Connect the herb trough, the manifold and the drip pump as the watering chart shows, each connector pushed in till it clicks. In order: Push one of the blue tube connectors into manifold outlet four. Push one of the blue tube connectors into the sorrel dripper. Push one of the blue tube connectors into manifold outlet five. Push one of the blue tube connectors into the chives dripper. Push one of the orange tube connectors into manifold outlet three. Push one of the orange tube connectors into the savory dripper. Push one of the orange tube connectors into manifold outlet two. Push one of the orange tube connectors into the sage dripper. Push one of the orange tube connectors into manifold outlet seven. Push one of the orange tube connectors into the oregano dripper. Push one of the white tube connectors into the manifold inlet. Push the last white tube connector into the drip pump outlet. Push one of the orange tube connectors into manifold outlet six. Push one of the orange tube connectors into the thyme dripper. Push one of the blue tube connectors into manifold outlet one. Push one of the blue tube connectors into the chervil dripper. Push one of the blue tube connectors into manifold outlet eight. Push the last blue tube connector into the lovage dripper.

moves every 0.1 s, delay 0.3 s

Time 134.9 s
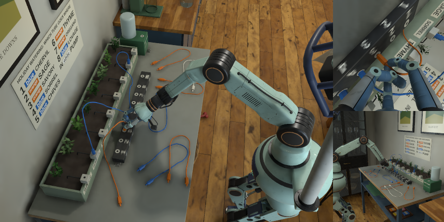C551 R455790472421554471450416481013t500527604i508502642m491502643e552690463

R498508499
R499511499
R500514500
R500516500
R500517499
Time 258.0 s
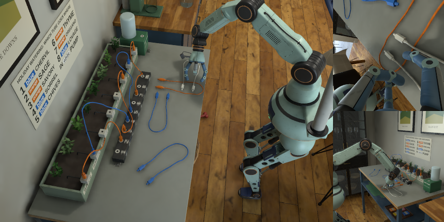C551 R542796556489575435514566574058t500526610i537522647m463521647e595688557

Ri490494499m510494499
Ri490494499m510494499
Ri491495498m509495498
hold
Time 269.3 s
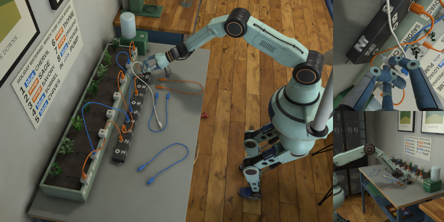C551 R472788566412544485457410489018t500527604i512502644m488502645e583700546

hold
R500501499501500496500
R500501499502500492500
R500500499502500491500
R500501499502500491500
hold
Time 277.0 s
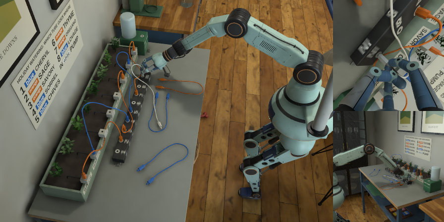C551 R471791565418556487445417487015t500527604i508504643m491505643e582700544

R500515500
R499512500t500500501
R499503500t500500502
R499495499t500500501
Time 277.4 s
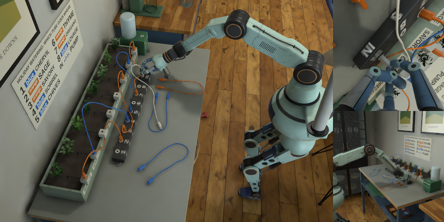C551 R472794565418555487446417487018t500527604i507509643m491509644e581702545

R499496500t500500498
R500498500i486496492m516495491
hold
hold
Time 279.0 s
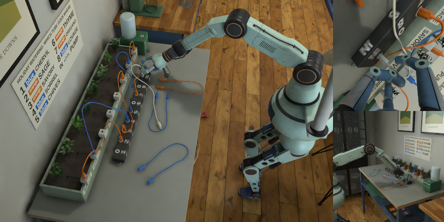C551 R471792565418556488445418487038t500526606i524514644m475514644e582700544

Rm497502500
R502499500t500500502
R509492501t500500502
R516485501499500499500t500500502
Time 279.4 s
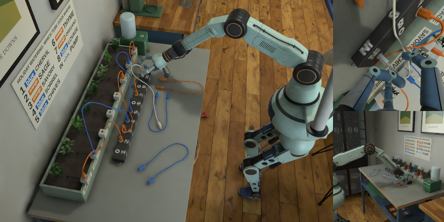C551 R471792565418556488445418487059t500526606i537522646m463521646e582700544

R520483492495505494500t500500502
R519486481491510488500
R512492477491510487500
R507496479491510487500
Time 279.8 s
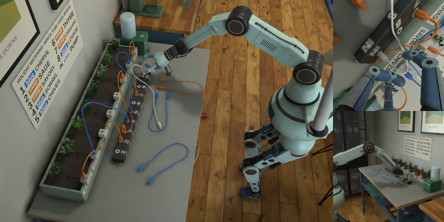C551 R475788565419557487445418488060t500526608i538522646m461522646e584696544

R504499483492509489500
R503499484493508490500
R503500485493507491500
R503500485493507491500
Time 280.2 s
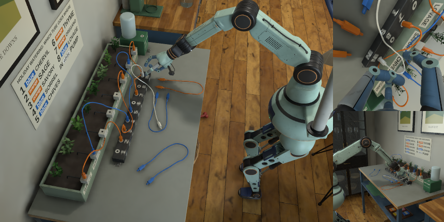C551 R481785557428569490431428507061t500526610i539522646m461522646e587685538

R503501485493507491500
R502500484493508491500
R502500483493508490500
R503501482492509489500
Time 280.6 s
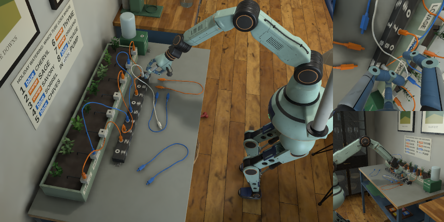C551 R483785550437577490423440522061t500526609i539522646m461522646e587684534

R504501479490511487500
R505500474488513485500
R505500470486516482500
R505501466485518479500
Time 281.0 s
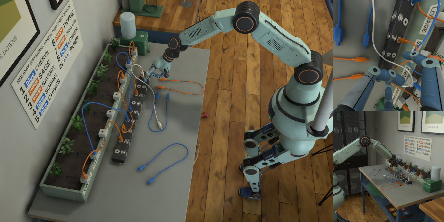C551 R484785543447584489419454538061t500526610i539522646m461522646e586684530

R506501462483519477500
R507501460482520476500
R507501460481520476500
R507502460480521476500
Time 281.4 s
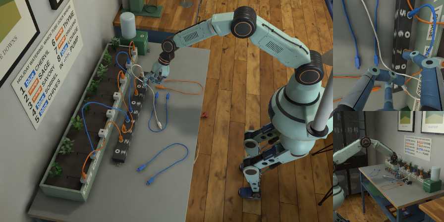C551 R487785530467592481423486563061t500526609i539522646m461522646e583687526

R507503459480521476500
R507505459481520476500
R506514461482519478500
R506523464483517480500
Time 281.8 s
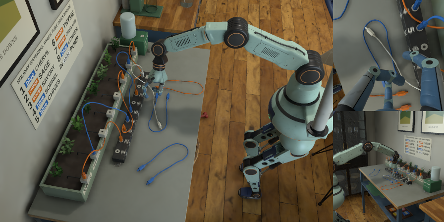C551 R491786512492592461449529581061t500526610i539522646m461522646e576699523

R504525477489510488500
R501522490
R501513497499501500500
hold
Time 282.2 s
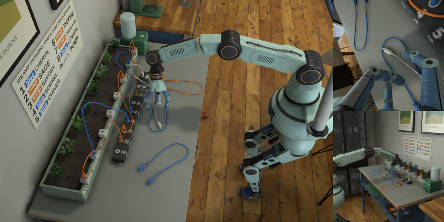C551 R494791494507579439487561578061t500526610i539522646m461522646e572714522

hold
hold
Ri491495500m509495500
Ri493496502m507496502
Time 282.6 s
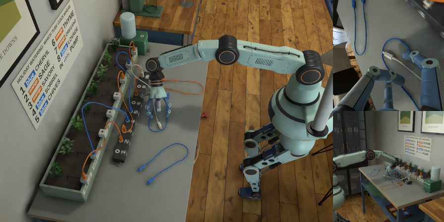C551 R495797492507577436492564576061t500526609i539522646m461522646e571719522

Ri493496502m507496502
Ri493496502m507496502
Ri491495500m509495500
Ri490494499m510494499
Ri489494499m511494499
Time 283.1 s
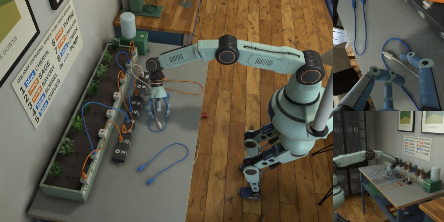C551 R495797492507577436492564576051t500526610i532519648m468519648e571719522

Ri490494498m510494498
Ri493496499
hold
hold
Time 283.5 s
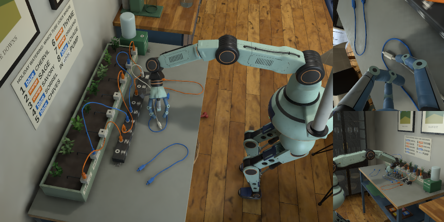C551 R495797492507577436492564576035t500526609i522513648m478513648e571719522

hold
R500501499
R499502497
R499503496500499500500
R500503495
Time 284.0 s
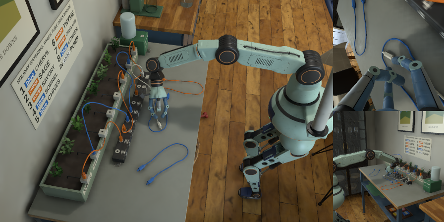C551 R495797492507577436492564576024t500526609i515509647m485509646e571719522

R500503495
R500503496500499500500
R500504496
R499503495
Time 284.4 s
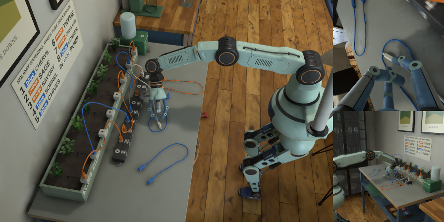C551 R494798490508577436491564576024t500526610i515509647m485509646e570720521

R500503495499500500500
R500503496499499500500
R500503496
R500504495
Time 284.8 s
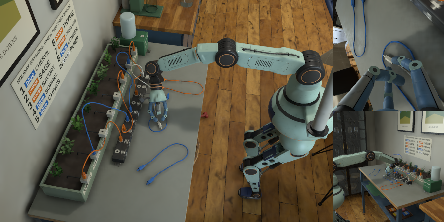C551 R494800488508577436491564576024t500526609i515509647m485509646e570722520

R499503496
R499503498
R500503500
R500504500
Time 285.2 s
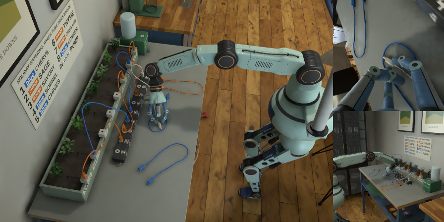C551 R494801486509576436490565575024t500526610i515509647m485509646e570723519

R500504500
R500504500
R500503500
R500504500
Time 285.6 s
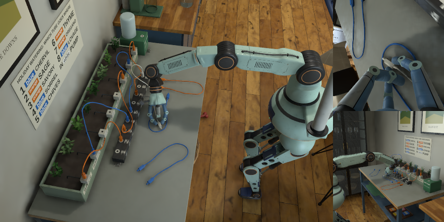C551 R494803486509576436490565575024t500526609i515509647m485509646e570725519

R501505500i500502500m501501501
R500499499i501504500m501503501
R500498499i501507501m500505502
Ri501508501m500506502
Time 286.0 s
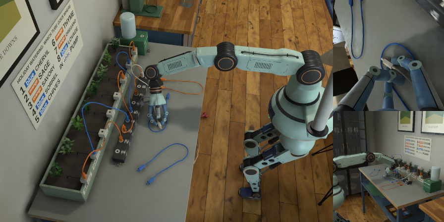C551 R494804486509576436490565575023t500526610i515507646m485507646e569726519

Ri500505502m499505502
Ri500504502m498505501
Ri500502502m497504500
Rt500501496i489493496m512492494
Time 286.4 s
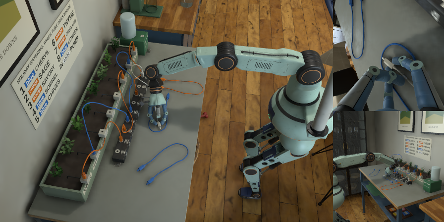C551 R494803486509576436490565575025t500526610i515510646m486509647e570725519

Ri487491493m514491493
Ri488493493
Ri489497494m511498495
Ri489500495m510501496
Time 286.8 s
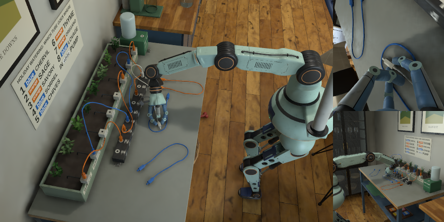C551 R494803486509576436490565575024t500527609i514509647m486510647e570725519

hold
hold
hold
hold
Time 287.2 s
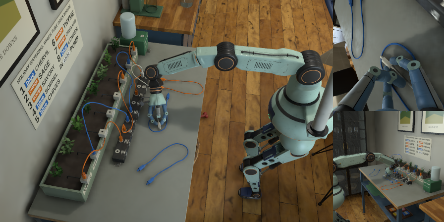C551 R494803486509576436490565575019t500527606i513505646m488504645e569725519

hold
R500489500
R500477502501499501500t500500498
R498468516504497504500t500500497
R496466532509494507500
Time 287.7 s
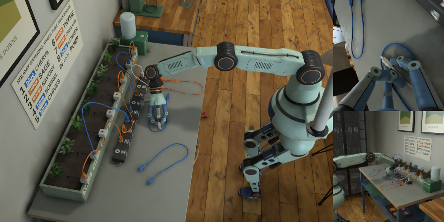C551 R494803486509576436490565575020t500527606i513506646m488505646e569725519

R493471545513492510500
R493480552514492511500
R493486555515491512500
R492487556516491512500
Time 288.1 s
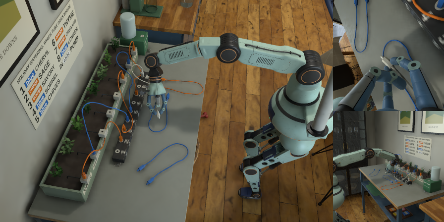C551 R493790495506582444480556580020t500527603i513506646m488505646e571715520

R492487556516490512500
R493488555516491513500
R493487555516491513500
R493487555516491512500
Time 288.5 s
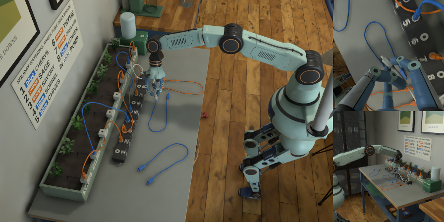C551 R489783520497593463461532586020t500527603i513506646m488505646e574707526

R493488555516491512500
R492488556516491513500
R493488556516491513500
R493489556516491513500
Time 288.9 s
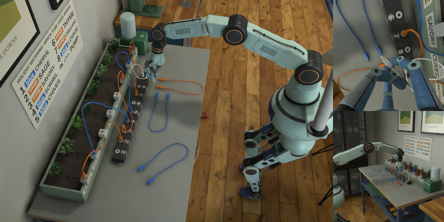C551 R486778545482597484446504584020t500527603i513506646m488505646e578699532

R492488555516491513500
R493489555516491513500
R493488556516491513500
R493488556516491513500
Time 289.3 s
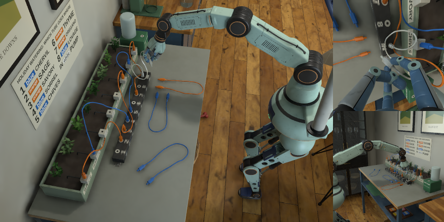C551 R482772570465593503437474573020t500527603i513506646m488505646e582693538

R493489556516491513500
R492490556516491513500
R492491554515492513500
R492493551514493513500
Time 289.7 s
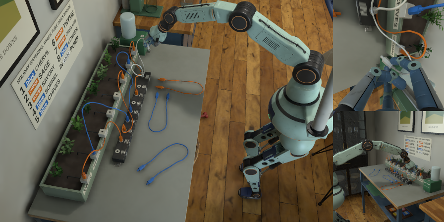C551 R479767595446583517435447554020t500527603i513506646m488505646e586692545

R489499548513493511500
R487507542511494509500
R487513527506496506500
R488515512
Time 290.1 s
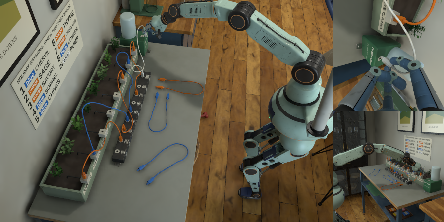C551 R475762618430567526441426532020t500527603i513506646m487505646e588697554

R493510503501500502500
hold
hold
hold
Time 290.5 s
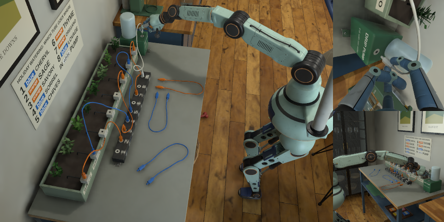C551 R470767628425560527444420523020t500527603i513506646m487505646e587714561

R499500500
hold
hold
hold
hold
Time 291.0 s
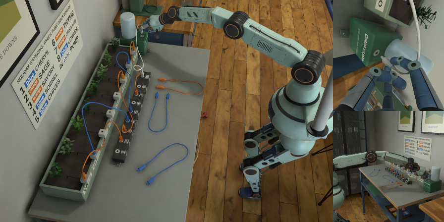C551 R469768628425559528445420523020t500527603i512506646m487505646e586714561

hold
hold
hold
hold
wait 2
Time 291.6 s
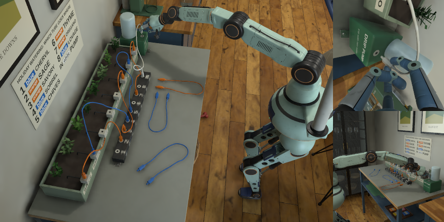C551 R469768628425559528445420523020t500527603i512506646m487505646e586714561

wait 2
R500502500499500500500
R500505500498500500500
R501506501
R501506501499500499500
R500505500
R500505500499500500500
R500505500
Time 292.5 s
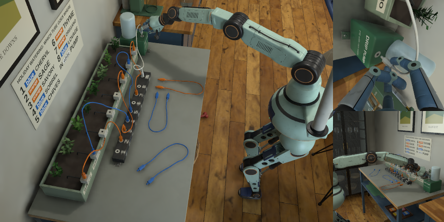C551 R469769628425560527445420524020t500527603i512506646m487505646e586716562

R500506500
R500505500
R501505500
R501506500
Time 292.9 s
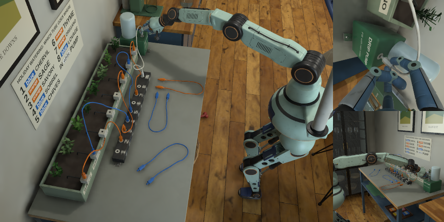C551 R470771628425561526445421525020t500527603i512506645m487505646e586718562

R501506499
R500507500
R499507500
R499508501
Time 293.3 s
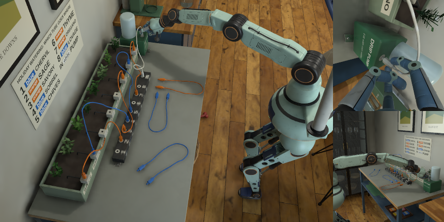C551 R470773628425560526445420525021t500527603i513507646m488507646e586718562

R499507501
R500500499
hold
hold
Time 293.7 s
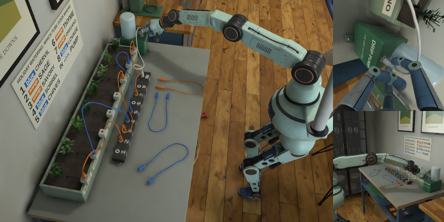C551 R470774628425560526445420525022t500527603i513508646m488508646e586719562

R500501500
hold
hold
Rt500499506i505503500m495503500
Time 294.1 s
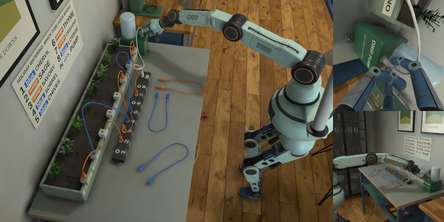C551 R470774628425561526445421525021t500527603i513507646m488508646e586718562

Ri506504499m494504499
R500501500t500499506
R500500500i504502500m496502500
Rt500500499i500500501m500500501
Rm501499502
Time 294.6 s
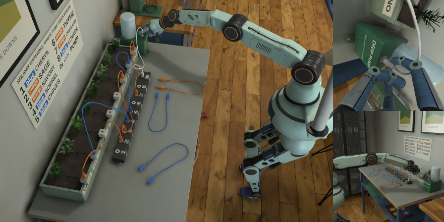C551 R470774628425561526445421525025t500527607i515509645m485509645e586719562

Ri498499501
hold
Rt500500501m501499500
hold
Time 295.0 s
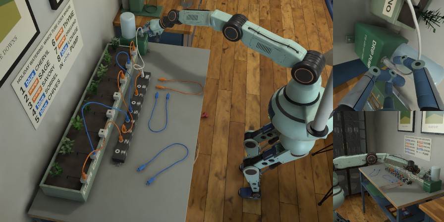C551 R470774628425561526445421525028t500526608i518510646m482511647e586718562

Rt500500502
Rt500500501
hold
R500496500
R499492501
R498490502
R498492502
R499495501
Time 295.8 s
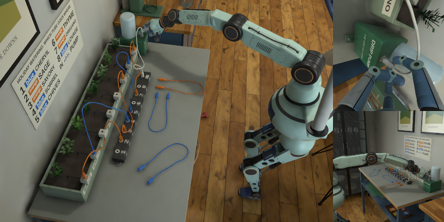C551 R470773628425561526445421525027t500526609i517510646m483510647e586718562

hold
hold
hold
hold
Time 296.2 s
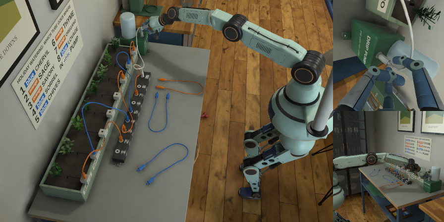C551 R469770629425561526445421525027t500526609i517510646m483510647e586719562

Rt500501496i493496500m507496500
Ri486492493m514492493
Rt500501497
Ri487492492m513492492
Ri487494491m513493491
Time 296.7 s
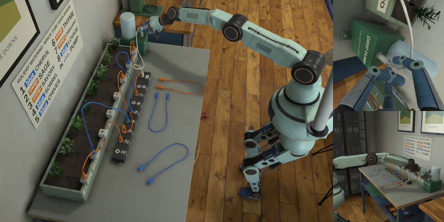C551 R469770629425561526445421525026t500527609i516509646m484509647e586719562

Ri486495491m514495491
Rt500500498
Ri487497492
Rt500499498
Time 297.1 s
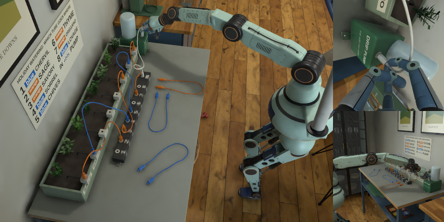C551 R469770629425561526445421525014t500527606i508502642m491502643e586719562

hold
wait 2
R499503500
R498504501
R498508500
